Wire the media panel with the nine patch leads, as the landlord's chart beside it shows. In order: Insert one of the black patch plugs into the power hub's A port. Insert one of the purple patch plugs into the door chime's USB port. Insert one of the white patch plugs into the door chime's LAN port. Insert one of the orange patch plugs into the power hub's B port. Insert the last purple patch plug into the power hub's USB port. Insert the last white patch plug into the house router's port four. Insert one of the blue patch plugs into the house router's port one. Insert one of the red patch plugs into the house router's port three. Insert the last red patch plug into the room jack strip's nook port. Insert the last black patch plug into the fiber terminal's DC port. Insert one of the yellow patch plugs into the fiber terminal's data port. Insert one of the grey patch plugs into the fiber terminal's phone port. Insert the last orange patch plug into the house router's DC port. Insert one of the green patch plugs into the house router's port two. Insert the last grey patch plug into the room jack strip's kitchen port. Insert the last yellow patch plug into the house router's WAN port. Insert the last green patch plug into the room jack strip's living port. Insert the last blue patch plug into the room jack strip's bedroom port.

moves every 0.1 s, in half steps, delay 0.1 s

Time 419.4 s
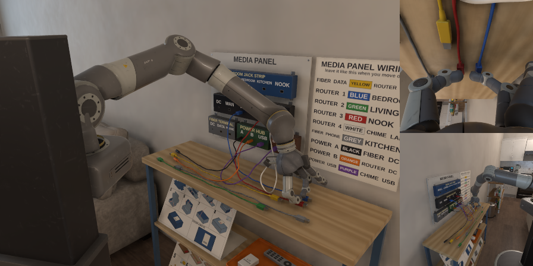C519 R583641482528594480568495573012t500481658i530625657m500516660r470620661e481522505

R501502502500496500500
Rr500503497
Rr500503497
Rr500506494
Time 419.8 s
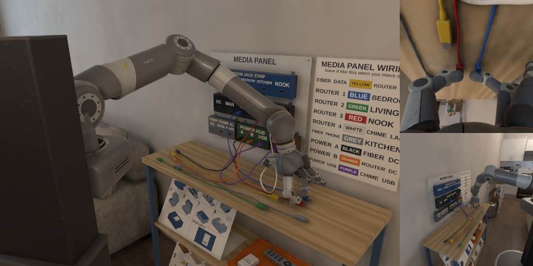C519 R583642482529594481566495575012t500482658i530625657m500516660r470618663e482522505

hold
R500500500
R497496497
R495494498
hold
R499498498
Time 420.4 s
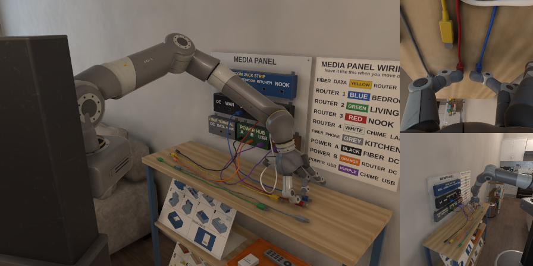C519 R582641482529594481566495575012t500481658i530625657m500516660r470619662e481521505

hold
hold
hold
hold
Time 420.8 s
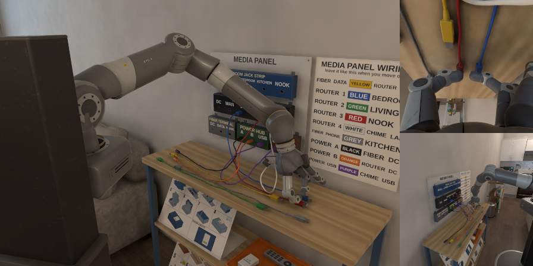C519 R582641482529594481566495575012t500481658i530625657m500516660r470619662e481520505

R495504498505494496500t500501500m500499500
R487504494508490493500t500502499i500498502m500497499r500505496
R484502493506494493500t500503500i500500501m500497500r500506495
R488500496503498497500t500501499i500499501m500498499r500505496
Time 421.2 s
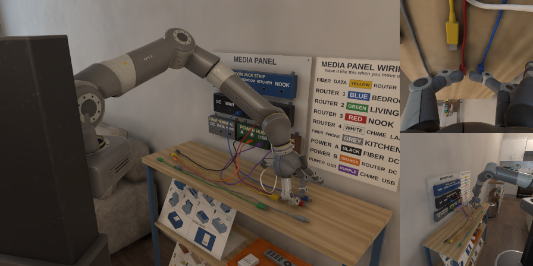C519 R581641481533593486563490577009t500482658i530624657m500515660r470620661e481517504

R493500498502498499500t500503499i500495504m500496498r500499501
R497500499i500492506m500496498r500494505
Ri500494505r500492507
Rt500499500i500508493m500501501r500504497
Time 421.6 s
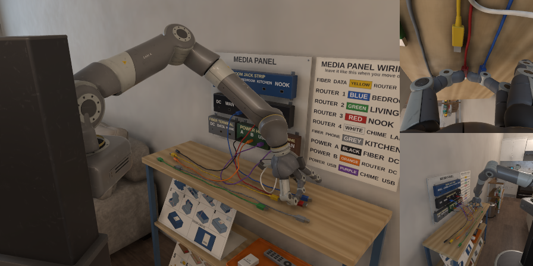C519 R580641481534593487562489578003t500485657i530614666m500511658r470619662e481514503

Rt500501500i500509493m500499500r500503497
Ri500504497r500499500
Ri500498501m500498500r500493506
Ri500496503r500493505
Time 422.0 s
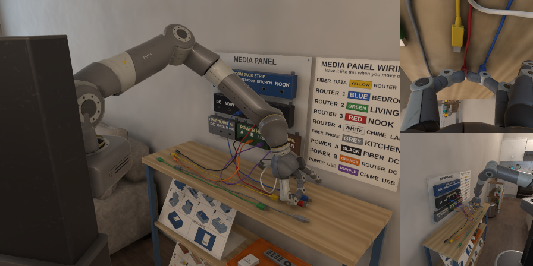C519 R580641481534593487562489578002t500486657i530620661m500511658r470619662e481514503

R501502502i500499500m500500501r500498501
R501502504t500498501i500505496m500503501r500506495
R501504502t500497501i500508493m500504501r500511492
R500506500
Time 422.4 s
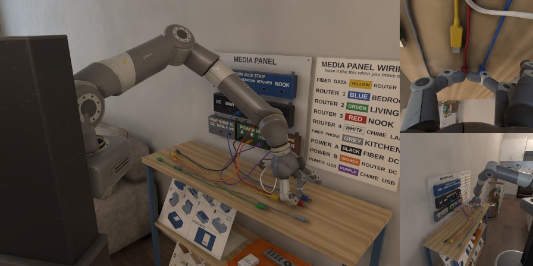C519 R580642481534593487562489578003t500486657i530620661m500512659r470619662e481514503

R500508500
R500508500t500497502r500501499
Rr500502498
Rt500496503
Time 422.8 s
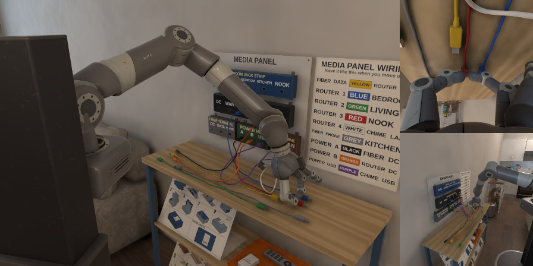C519 R580642481534593487562489578006t500485656i530624657m500514660r470623659e481515503

Rt500496504
Rr500503497
Rt500493505m500503500
R497506499498500501500t500492505
R497506497497502503500t500491505
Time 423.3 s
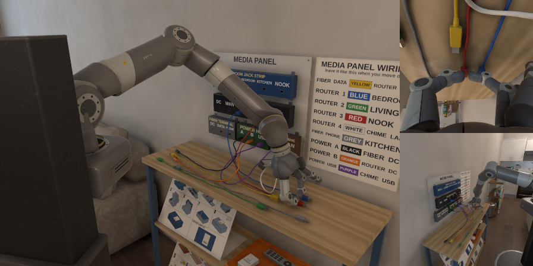C519 R580642481534593487562489578007t500485656i530624657m500515660r470622659e481515503

R496508495
R496508495t500492505
R497510497
hold
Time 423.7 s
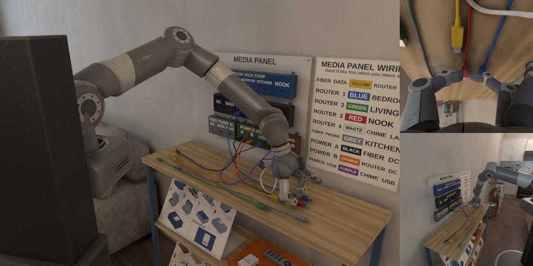C519 R579642481532594486563490577013t500481657i530624657m500517660r470622659e481516504

hold
Rt500503498
Rt500505497
Rt500505497
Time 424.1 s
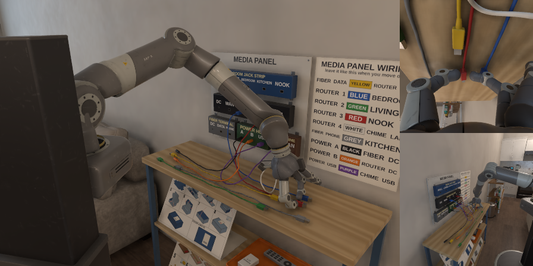C519 R579643481532594485563491577018t500476661i530624657m500517660r470622659e481516504

hold
hold
hold
Rr500503498
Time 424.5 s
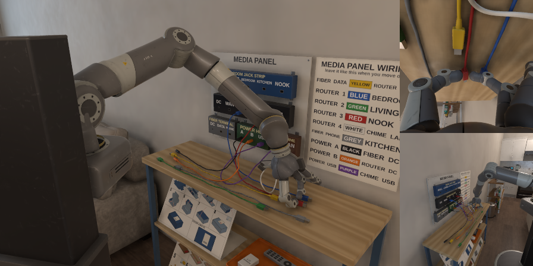C519 R579643481532594486563490577014t500480658i530624657m500517660r470622659e481516504

Rt500501499i500499501m500498499r500502498
Ri500501500m500500501
R494500496500504500500r500501499
R487500488498512501500r500501499e495500504
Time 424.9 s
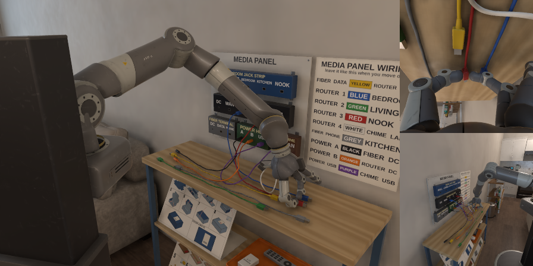C519 R579643481532594485563490577012t500481658i530624657m500516660r470624658e481516504

R485500484498516501500e492504507
R485498482498516501500m500500499
R483500483497516503500
R483500483497516503500
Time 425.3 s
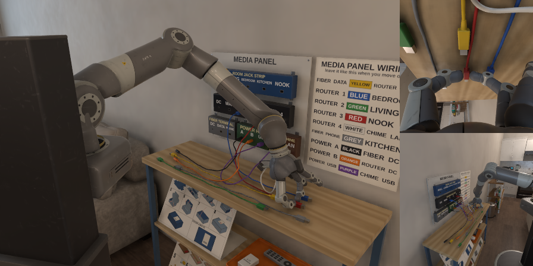C519 R576643477530594481570491571012t500481657i530625656m500517661r470625657e479517505

R485500484497516503500
R485500482499516503500
R489498489499512503500
R499498496
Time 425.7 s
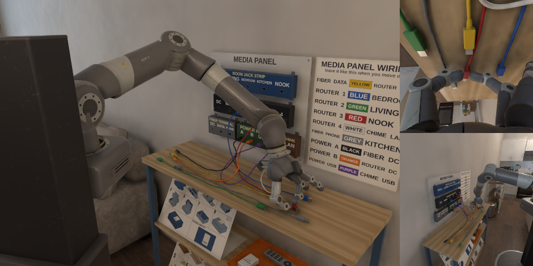C519 R573643474525594477579494561012t500481657i530625657m500517660r470625657e478519507

R505498502
R506498504
R506496504
R508494505
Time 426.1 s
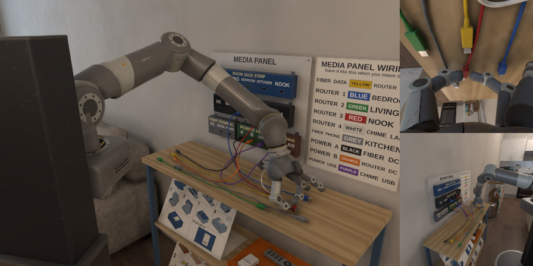C519 R573642474524594476580495560012t500481657i530625657m500517660r470625657e478520507

R511492506
R512492508
R512494508
R511496506
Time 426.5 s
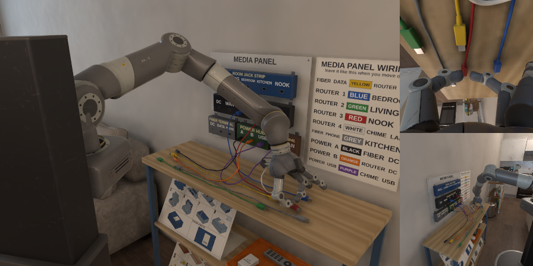C519 R575641475524594475580495560012t500481657i530625657m500517660r470625657e478520507

R508498505
hold
hold
R501498504500496500500
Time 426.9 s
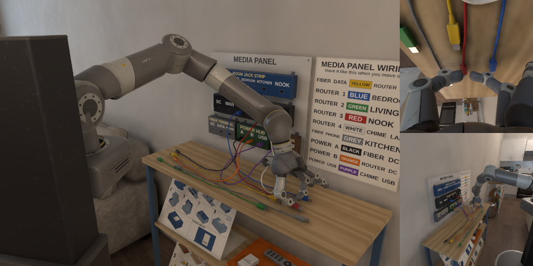C519 R577640476524594475580495560012t500481657i530625657m500517660r470625657e479521507

R505498507500490500500
R507500508501492497500
R508502505503498497500
R507504506503498497500
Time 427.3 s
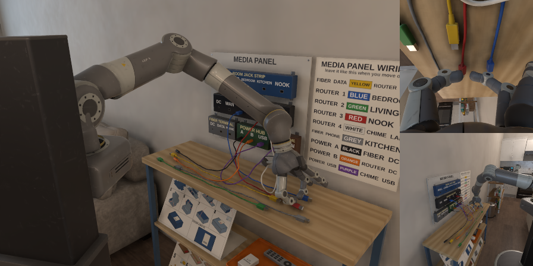C519 R578640477526594477577494563012t500481657i530625657m500517660r470625657e479521507

R507504506504496494500
R506504504505496492500
R505504502506498493500
R503502503503498497500
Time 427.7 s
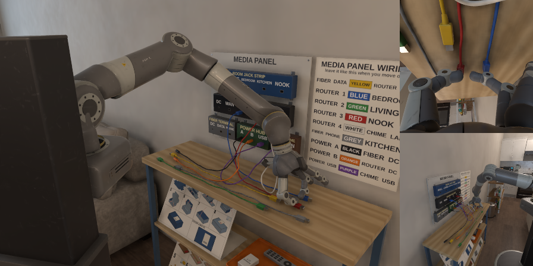C519 R580641479530593480576489565012t500481657i530625657m500517660r470625657e479519506

hold
Rt500500501
hold
hold
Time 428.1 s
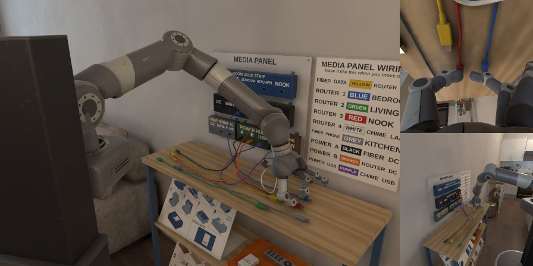C519 R580641479532593482575487565012t500482657i530625657m500517660r470625657e480519506

R496502500506496493500m500499500
R493502498510494487500t500502499i500496503m500496498r500496503
R490504495512494487500t500502499i500493506m500495498r500493506e519442460
R490504495510494487500t500502499i500493506r500492506
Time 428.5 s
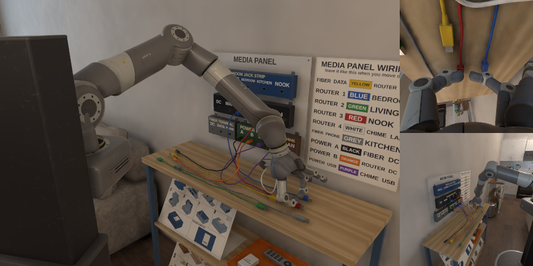C519 R579641479538592487572480566008t500483656i530623659m500515659r470622659e480514504

R490502495i500492506r500492506
R490502495t500501501i500492506m500498500r500492506
R490502497i500492506r500492505
R494500496t500501501i500492505m500498500r500492505
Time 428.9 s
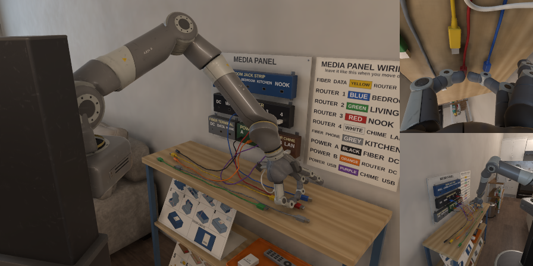C519 R577641478542591491570475567003t500486656i530613666m500511658r470612666e483506497

R496500495t500498502i500513490m500502502r500512491
R497500497498502501500t500498502i500514489m500503502r500513491
Ri500513490r500512491
R500500500498500501500r500506495
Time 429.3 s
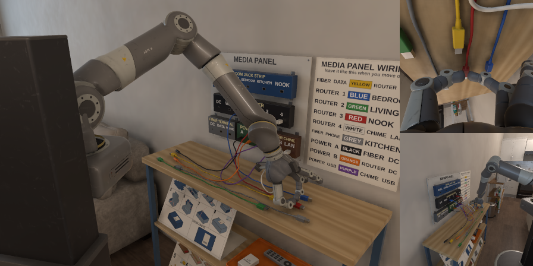C519 R576641477541591490570475567004t500485657i530622660m500513660r470620661e483505497

R500500500
Rt500498501
hold
hold
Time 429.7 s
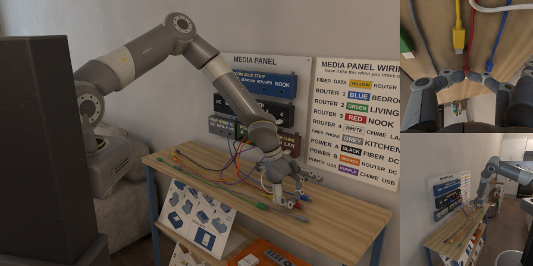C519 R576641477541591490570476567006t500485657i530625657m500513660r470624657e482506498

Rt500498501
Rt500498502
R499502498
R497502497
hold
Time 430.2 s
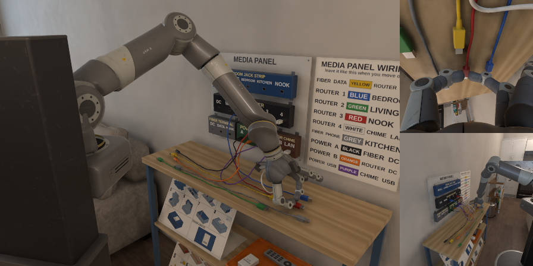C519 R576641477541591490570476567006t500484658i530625657m500513660r470624657e482506498

R497502499
Rt500499501
Rt500501499
hold
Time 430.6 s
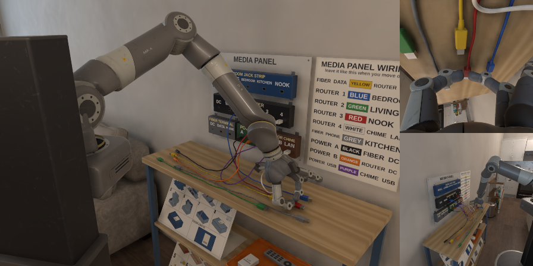C519 R576642477541591490570476567007t500483659i530625657m500513660r470624657e482505498

hold
hold
R499500498t500499500m500502500
R497502497
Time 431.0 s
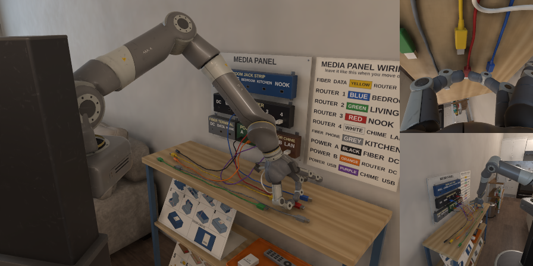C519 R576642477541591490570476567007t500484658i530625657m500513660r470624657e482505498

hold
hold
R500502500
hold
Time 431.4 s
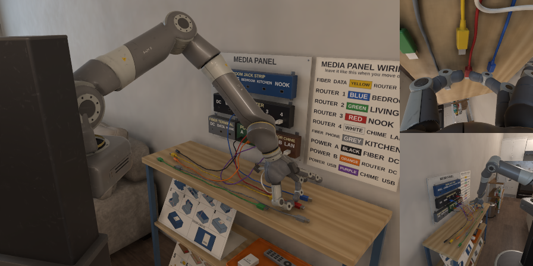C519 R575642476541591490570476567009t500483658i530625657m500515660r470624657e483505497

hold
hold
R501500502
hold
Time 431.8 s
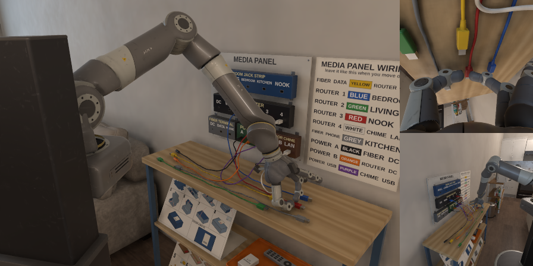C519 R575642476541591490570476567009t500483658i530625657m500515660r470624657e483505497

R503502503
R503500503
R504500505
R506500504
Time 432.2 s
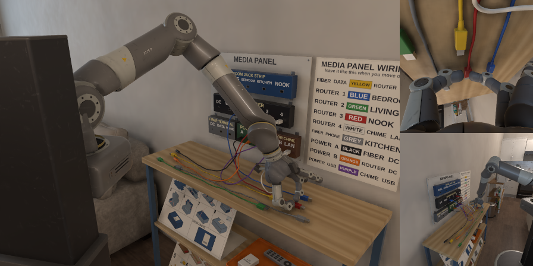C519 R576642477541591490570476567009t500483658i530625657m500515660r470624657e483506498

R506500504
R503500503499500503500
R502502499
R500504500498502505500
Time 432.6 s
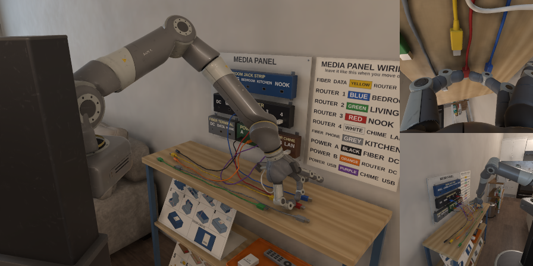C519 R577642478540591490570477567009t500483658i530625657m500515660r470624657e482508499

R500504500496504506500
R500504500495502504500
R500504500m500501502
hold
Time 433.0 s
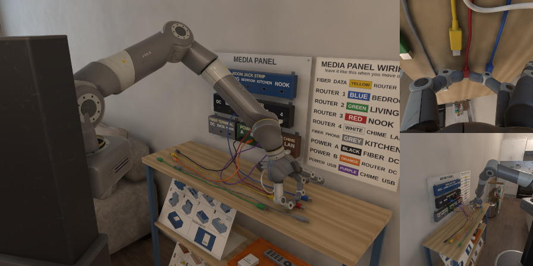C519 R577642478537592487572480567009t500483658i530625657m500515659r470624657e480512502

hold
R500506500498502505500t500497500m500503503
R501506502493504509500m500504503
R501510502491504510500t500498500m500505503
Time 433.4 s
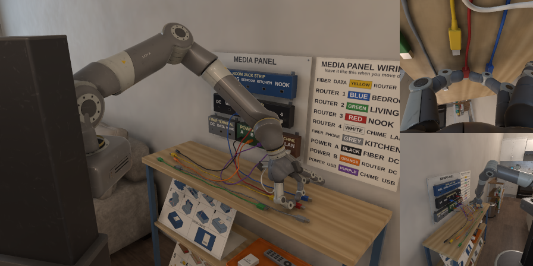C519 R577642478535593485573483566010t500481658i530625657m500515659r470624657e480513503

R503512501491504510500
R500512500493504509500m500505504
R499514498493504509500
R499512498m500501502
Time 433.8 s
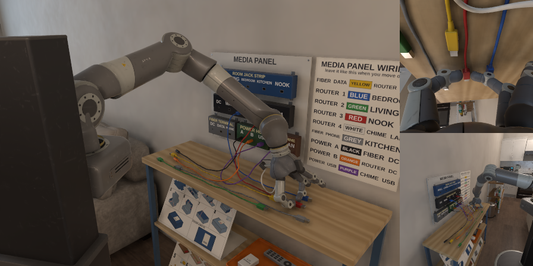C519 R577644478528594479576492564016t500480658i530625657m500520661r470624657e479520507

Rm500499500
Rm500499499
Rm500498499
Rm500498499
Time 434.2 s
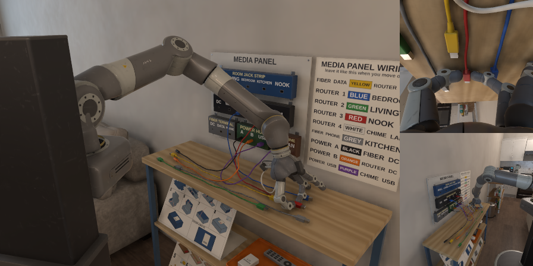C519 R577645478527594478576494564016t500480658i530625657m500519661r470624657e479523507

hold
Rt500502499m500495498
Rt500506497i500496503m500489494r500494505
Rt500508496i500491507m500488493r500493506
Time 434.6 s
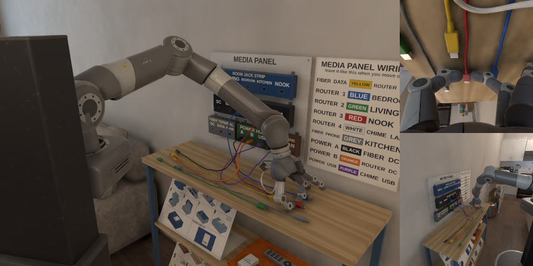C519 R577645478527594478576494564013t500480658i530624657m500517661r470624657e479523507

R500490500m500489494r500492506
R500480500i500492506m500488494r500492506
R499476498t500508496i500492506m500487493r500492506
R499476498i500492505m500486492r500492505
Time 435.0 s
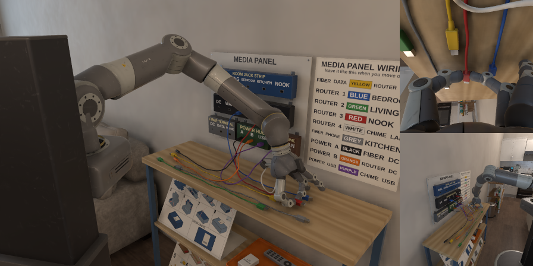C519 R577642478527594478576493564011t500482657i530615665m500516660r470614665e479521507

R500476500t500508496i500492505m500485492r500492505
R501476502t500508496i500492505r500492505
Ri500492505m500484492r500492505
R500496500t500509496i500492505m500484491r500492504
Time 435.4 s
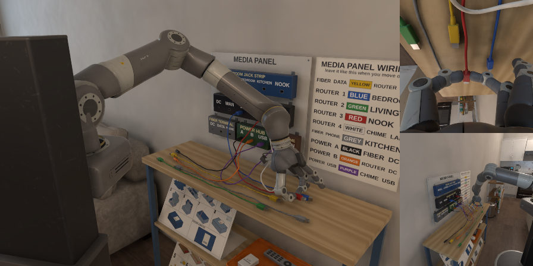C519 R577637478527594478576493564011t500482657i530605671m500516660r470604672e477518507

Ri500493503r500494503
Ri500496502m500483491r500495502
Ri500510494m500483490r500509495
Ri500515492r500515492
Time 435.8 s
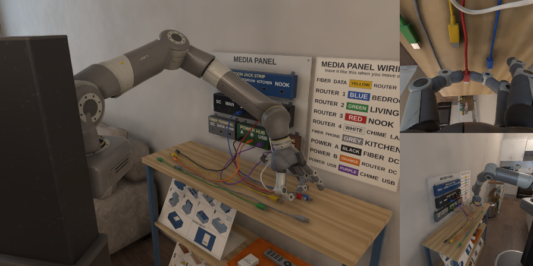C519 R577637478527594478576494564010t500482657i530597675m500516660r470597675e477518507

Ri500514491r500515491
Ri500514490r500514490
Ri500513490r500513490
Ri500511491r500512490
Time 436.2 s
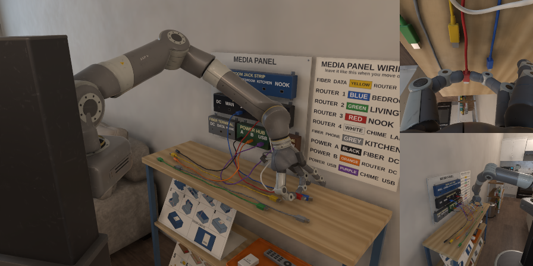C519 R577637478527594478576494564010t500482657i530616664m500516660r470616664e477518507

Ri500507494
hold
hold
hold
R501458485503494501500
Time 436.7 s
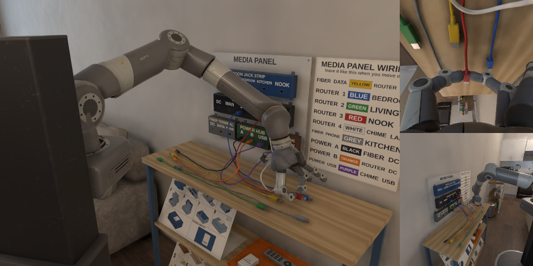C519 R577637478527594478576494564010t500482657i530626656m500516660r470626656e477518507

R499420464506488504500e505420464
R497418437508480510500e523404438
R498436417509474513500
R494450408509472513500
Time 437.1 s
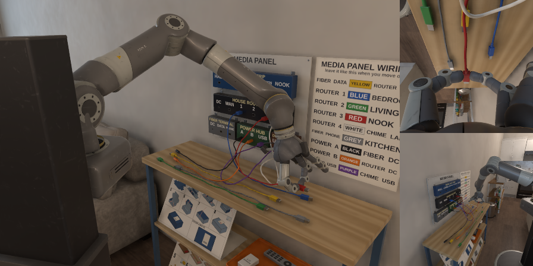C519 R577624471525595483570494571010t500482657i530626656m500516660r470626656e479504500

R483456401507472512500
R473464401505474509500
R468470401502476506500e511444427
R463474403499478503500
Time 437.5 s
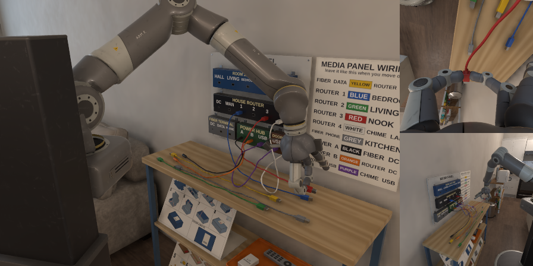C519 R574614450520598493554495584010t500483657i530626656m500516660r470626656e485489482

R458472409498478501500
R452462431498472501500
R450448459498468501500
R451436500498466501500
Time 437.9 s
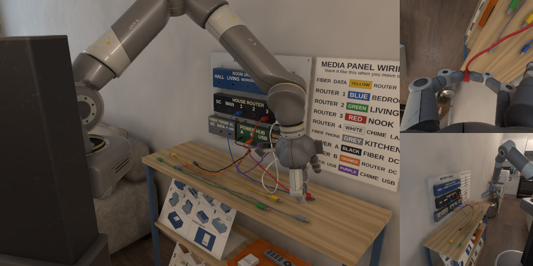C519 R565608431520598497536496593010t500483657i530626656m500516660r470626656e483477469

R454430537497464503500
R458430559497464503500e422448494
R461430566496466501500e420450488
R459428567498466501500e420454486
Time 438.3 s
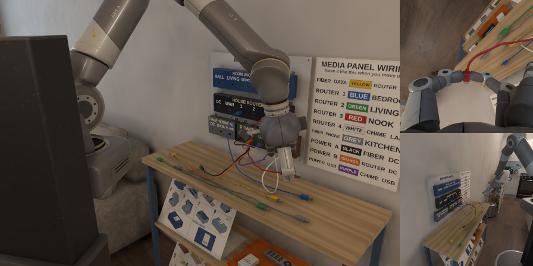C519 R554593437521598501510497599010t500483657i530626656m500516660r470626656e468464464

R460426569498464501500e419458480
R461428571498464501500e422464470
R460428569498466501500e427468462
R460428569496466501500e434470451
